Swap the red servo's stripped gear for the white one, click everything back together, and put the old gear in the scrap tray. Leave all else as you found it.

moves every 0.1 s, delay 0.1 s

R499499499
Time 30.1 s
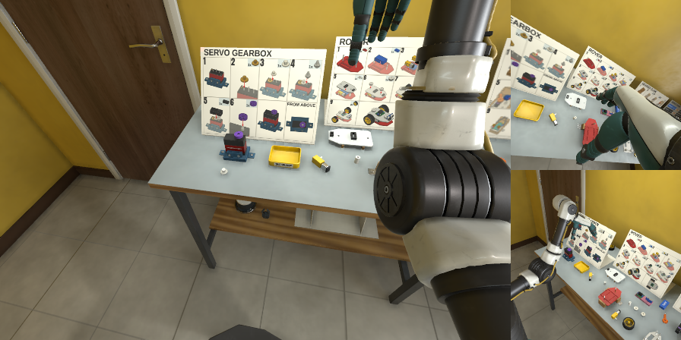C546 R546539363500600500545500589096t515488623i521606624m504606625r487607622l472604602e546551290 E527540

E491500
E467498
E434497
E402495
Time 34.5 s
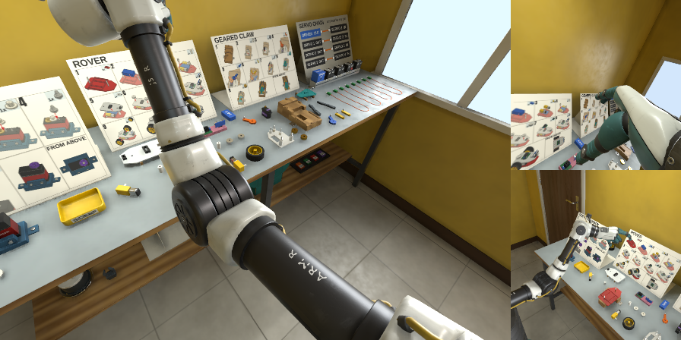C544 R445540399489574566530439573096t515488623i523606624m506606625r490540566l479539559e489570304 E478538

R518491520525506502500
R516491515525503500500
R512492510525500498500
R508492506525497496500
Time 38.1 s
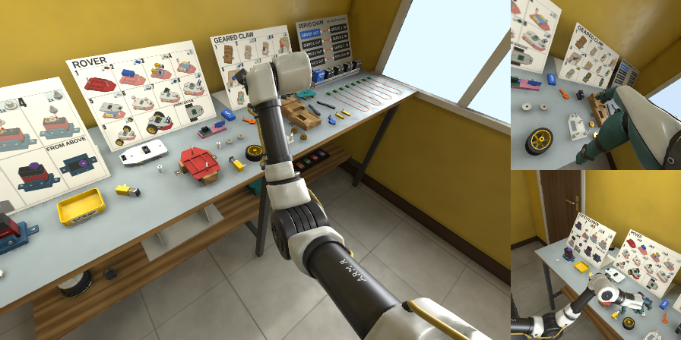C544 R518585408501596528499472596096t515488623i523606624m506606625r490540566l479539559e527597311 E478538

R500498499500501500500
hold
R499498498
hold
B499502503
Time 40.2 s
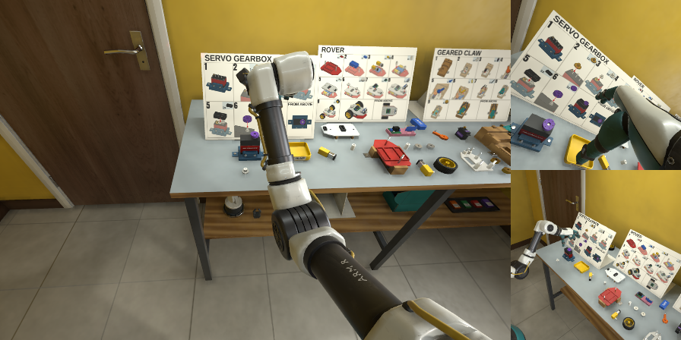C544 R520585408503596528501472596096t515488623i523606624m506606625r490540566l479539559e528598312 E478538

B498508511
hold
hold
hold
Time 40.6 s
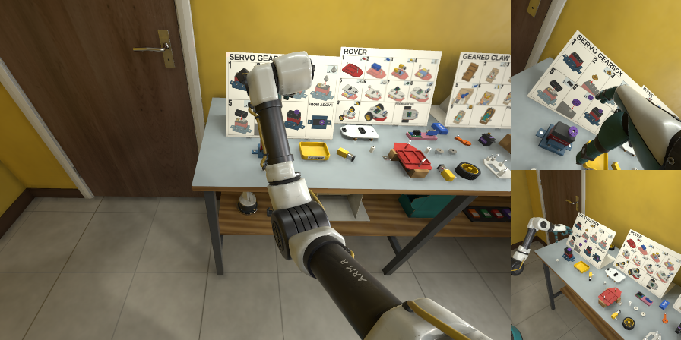C544 R520585408503596528501472596096t515488623i523606624m506606625r490540566l479539559e528598312 E478538

hold
hold
hold
hold
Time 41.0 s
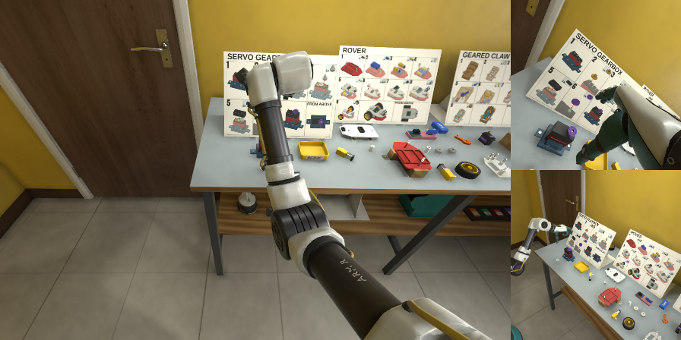C544 R519585407502596528501472596096t515488623i523606624m506606625r490540566l479539559e526598311 E478538

hold
hold
R501506498503499502500t500503501i500496501m500496500
R503514497505498504500t500512501i500485501m500488500
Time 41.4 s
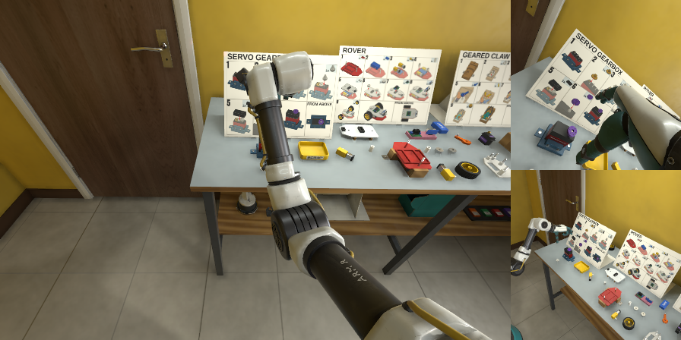C544 R519585407502596528501472596096t515488623i523606624m506606625r490540566l479539559e527598311 E478538

R506522497507497506500m500488500
R507523498508497506500t500512500i501489500m500488500
R506520498507497505500t500511500i501489500m500488500
R504514498505498505500t500513500i500488500m500488500
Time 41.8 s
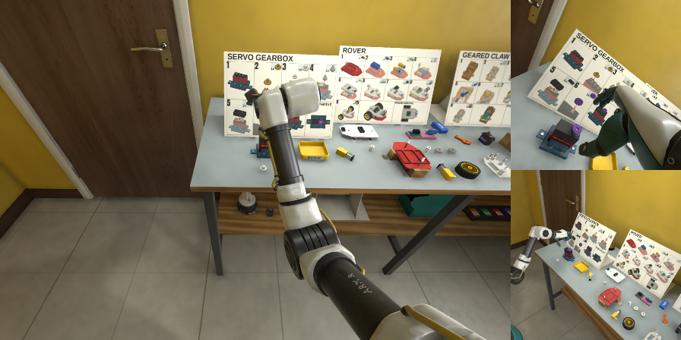C544 R521594407494593537500463593076t515501624i523590625m506593625r490540566l479539559e535608305 E478538

R501507498503499503500t500513500i500489500m500488500
R500501498t500510500i500495500m500494500
Rt500503500i500496500m500495500
Rt500502500m500496500
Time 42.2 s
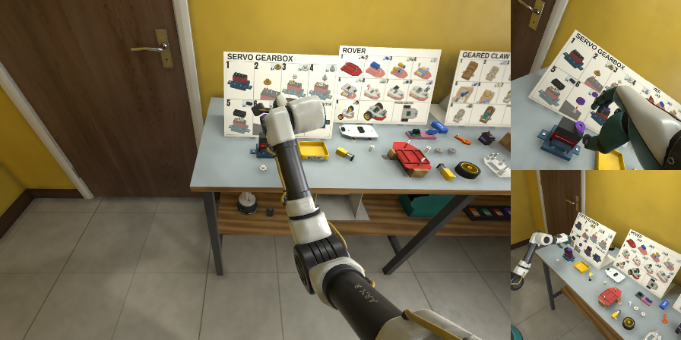C544 R522598407489590541500458591047t515516624i524577626m506579625r490540566l479539559e539612302 E478538

Rt500502500i500497500m500497500
Rt501514498i499492499m500493498r500500498l500500498
Rt500505499i500498499m500497499r500500499l500499500
R499496498t500498500i500502500m500501500r500500501l500500501
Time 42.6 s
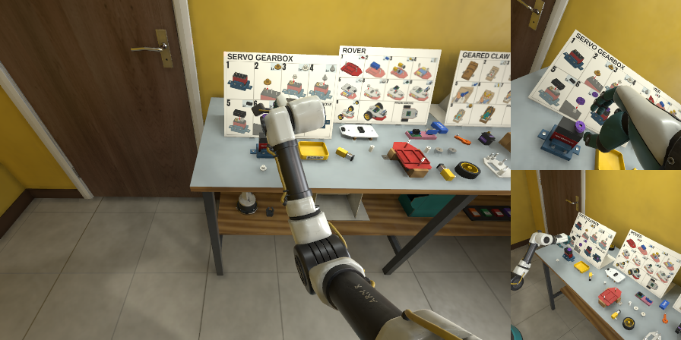C544 R522598407489590541500459591037t515521624i524572625m506574625r490540566l479539559e539612302 E478538

Rr500500501l500500501
hold
Ri500501500
hold
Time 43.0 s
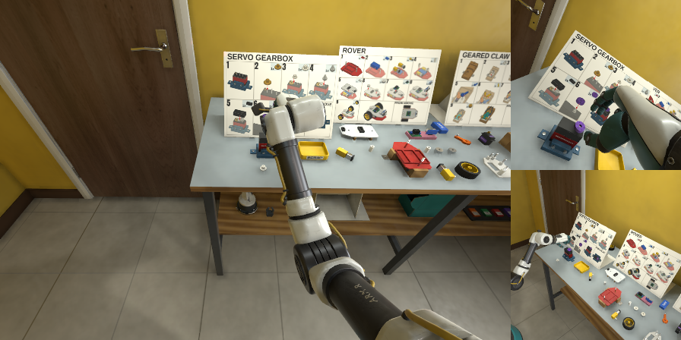C544 R522598407489590541500459591040t515519624i524574625m506574625r490540566l479539559e539612302 E478538

R498501502497500499500
R495507507490501498500
R493511511485501496500
R492512512484501496500
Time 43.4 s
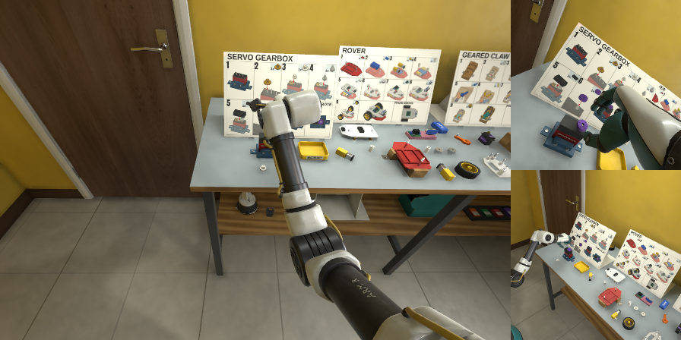C544 R521601409491594532500468595041t515519624i524575625m506574625r490540566l479539559e537609304 E478538

R493511511483502496500
R494510510483502495500
R494509508486501496500
R494510506490501497500
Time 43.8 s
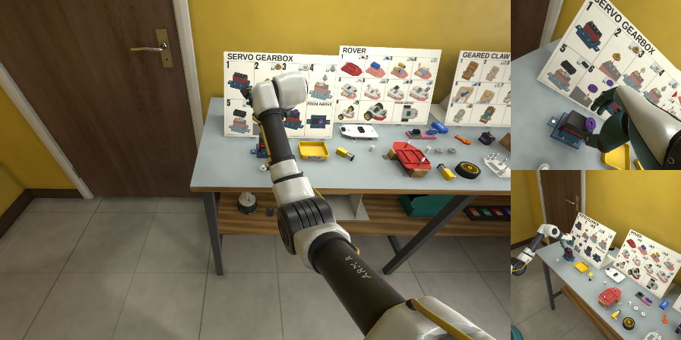C544 R519607414498600507501493600041t515519624i524575625m506574625r490540566l479539559e529596313 E478538

R496512504495501498500
R498514502
R500515500500500500500
R500516499
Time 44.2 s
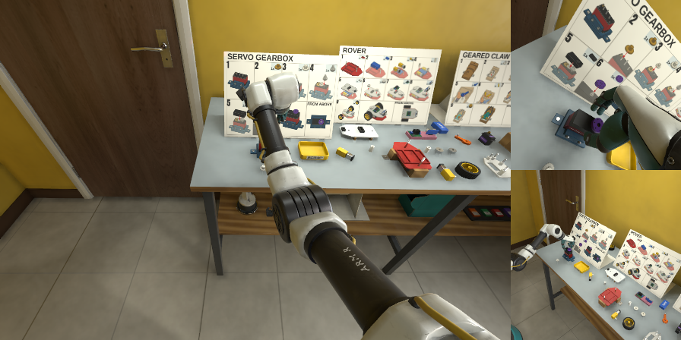C544 R517613415500600500501500600041t515519624i524575625m506574625r490540566l479539559e527590316 E478538

R500513498
hold
hold
hold
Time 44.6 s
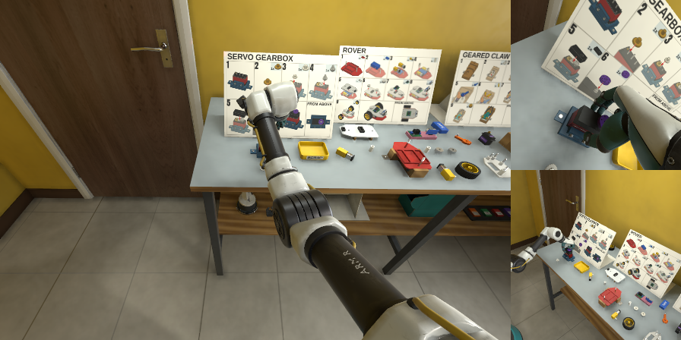C544 R517618415500600500501500600041t515519624i524575625m506574625r490540566l479539559e527592315 E478538

Rt500505500i500495500m500496500
hold
Ri500495500m500496500
R500498499t500504500i500495500m500496500
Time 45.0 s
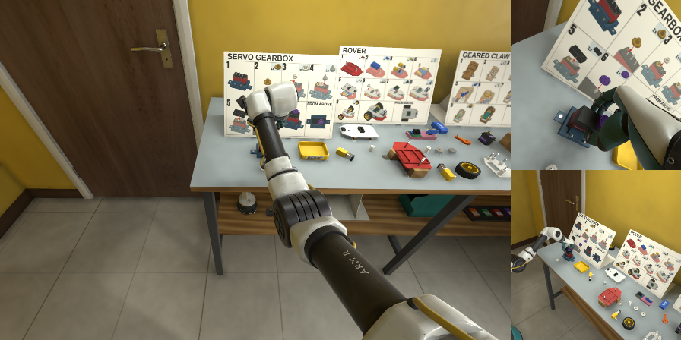C544 R517618415500600500501500600033t515523624i524570625m506571625r490540566l479539559e527592315 E478538

Ri500499500m500496500
Rt499500500i500501500m500501500
Rt501515496i499492498m500493498r500500499l500500499
Rt503533488i498482495m500484494r500500497l500500497
Rt506545477i497475491m499476489l501500497
Rr500500497
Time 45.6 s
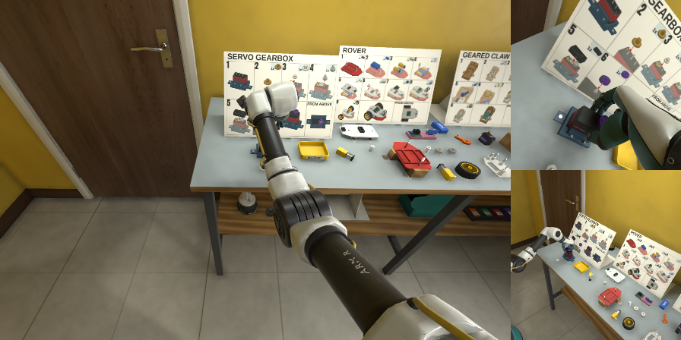C544 R517618415500600500501500600027t515527624i524568625m506569625r490540565l479539558e527592315 E478538

R499497498t506545476i497475490m499476489r500500497l501501498
R499494499t506544477r500500497l500500498
R499491499i496474490m498476489r500500497l500500498
R498488498r500500497l500500498
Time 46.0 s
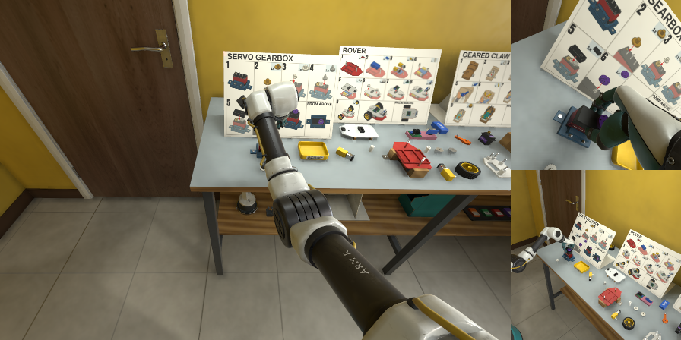C544 R518618415500600500502500600025t517527624i526567625m510568625r490540561l479540555e527592315 E478538

R498485498
R499487498t505545476r500501498l500501498
R500489499
R500487499
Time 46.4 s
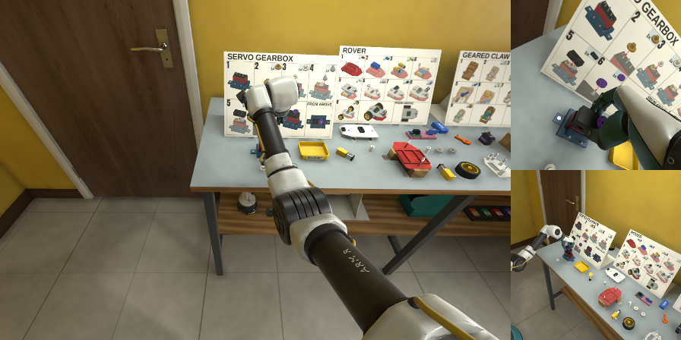C544 R517614415500600500501500600025t516527624i524567625m508568625r491540558l479540553e527591316 E478538

R500488499t506545476i496475491r499501499l500501499
hold
R500497498
Rr500501499
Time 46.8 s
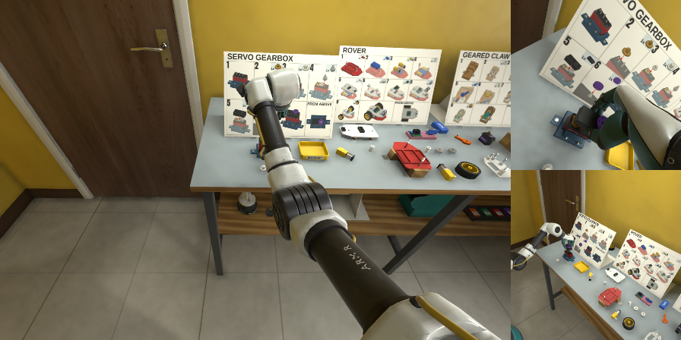C544 R517610415500600500501500600025t516527624i523567625m508568625r490541557l478541551e526589316 E478538

hold
R494498497t505540481i499478492m497480491r500501499
R483499494t504533486i499482494m497484493r500501499
R469500490500499500500t503526491i499485496m499487495
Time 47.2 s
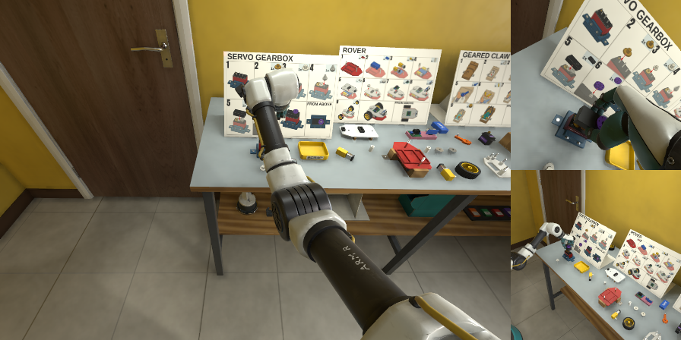C544 R516610415500600500501500600026t516527624i523567625m506568625r490542556l478541551e526589316 E478538

R458501487t502523492i499487496m500489496
R452505486500498500500t502520494i499489497m500490497
R453515486t502519494i499490497m499491497
R461526489500499500500t501518495m499492497
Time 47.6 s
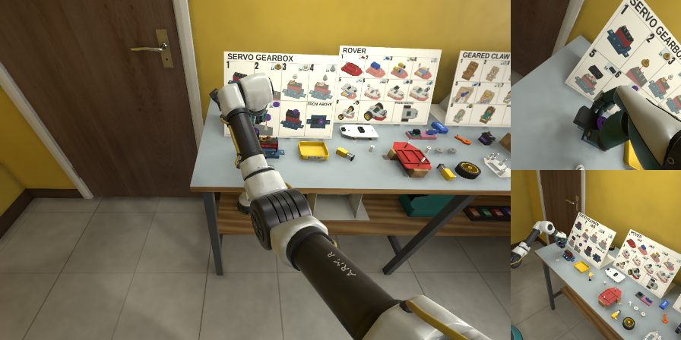C544 R498613410500600500499500600027t516526624i524567625m506568625r490543556l478541551e516590313 E478538

R474536492t501517496i500491498
R486539495t501516496m500493498
R494532497t501516496i499492498
R498519498t501509498i499496499m500496499
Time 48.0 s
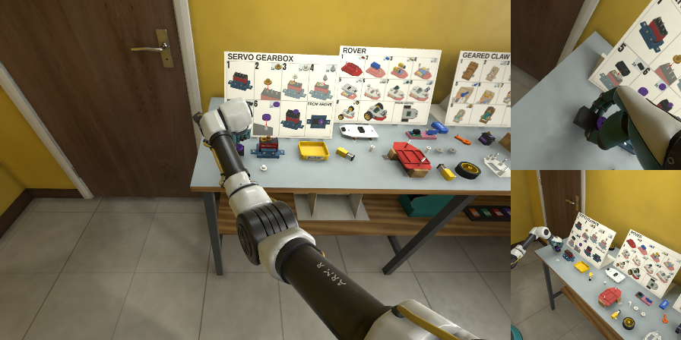C544 R488629407500600500499500600027t516525624i524567625m506568625r490543556l478541551e511594308 E478538

R500507498t500501500i499500500m500499500
R500500498t500498500i500502500m499502500
Rt500497500i500504500m499504500
Rt500494500i500506500m500506500r500499502l500499501
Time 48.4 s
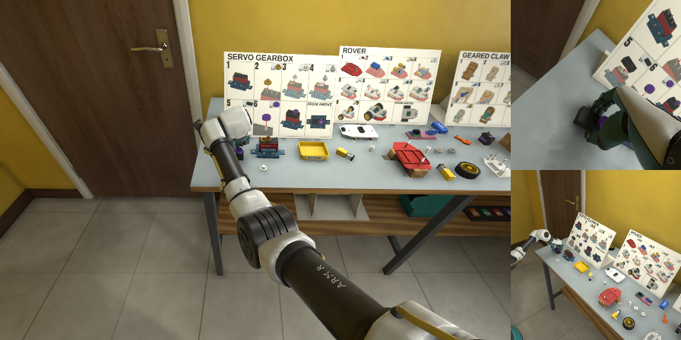C544 R488632407500600500499500600031t515523625i524569626m506569625r490543556l478541551e511595307 E478538

Rt500495500r500499504l500499503
Rt500498500
Rr500499506l501499505
Rr500500504
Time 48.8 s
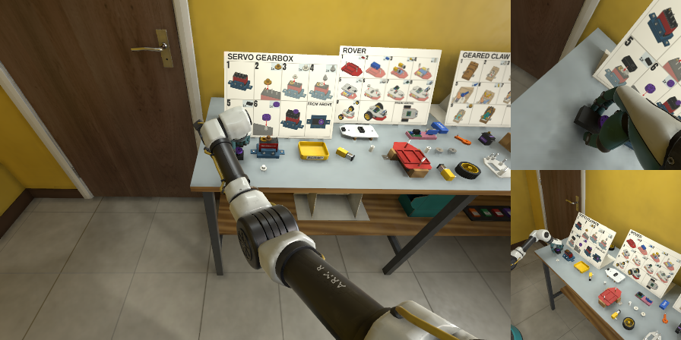C544 R488632407500600500499500600041t515519625i523574626m506575625r490542560l478540554e511596307 E478538

Rr500500503l500500503
Rr500500502l500500502
hold
Rr500500502
R500493499r500499501l500500501
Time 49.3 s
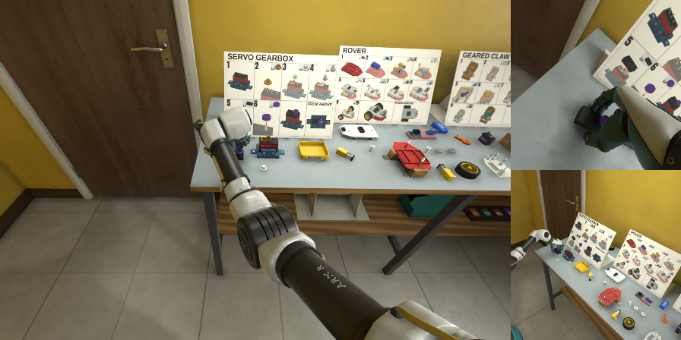C544 R488632407500600500499500600041t515519625i523575626m506575625r490541564l478540558e511596307 E478538

R500481499r500499501
R504473500501500500500t500511500i500489500m500489500
R512473500502500501500t500504499i500498499m500498499
R521476501506501502500t500503500i500496500m500497500
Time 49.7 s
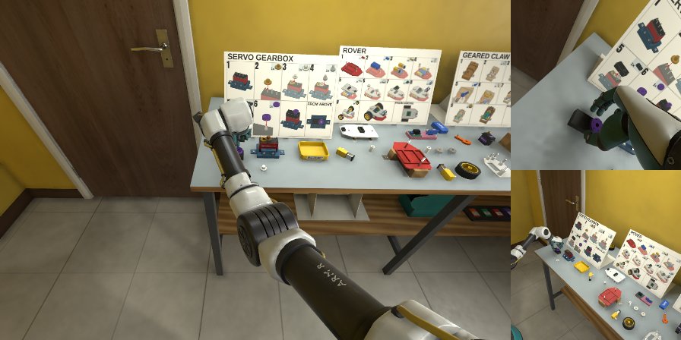C544 R489625408500600501499499600030t515524625i524569626m506569626r490540566l478540559e511595307 E478538

R527479501511503503500t499504500i500495500m500495500
R531482500514504504500t500503500i500496500m500496500
R535481501515504505500t500505500i500495500m500495500
R537480502515503505500t500504499i500497499m500498499
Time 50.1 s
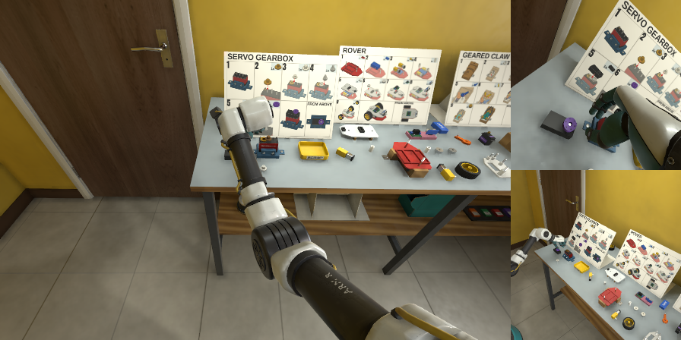C544 R502617409495598518504482598023t515528624i524565625m506566625r490540566l478540559e518602305 E478538

R537480502514503505500t500502500i500498500m500498500
R533482502513503504500t500503499i500498499m500498499
R527485501510503503500t500500501i500501500m500500501
R517490500507502502500t500499500
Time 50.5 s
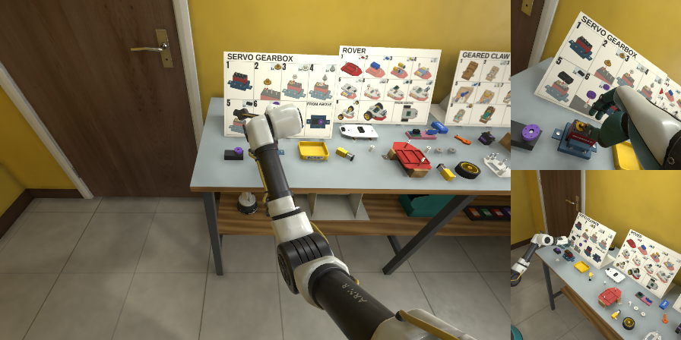C544 R517609412489592538510463592016t515531624i524562625m506563625r490540566l478540559e530611301 E478538

hold
hold
R499498499
hold
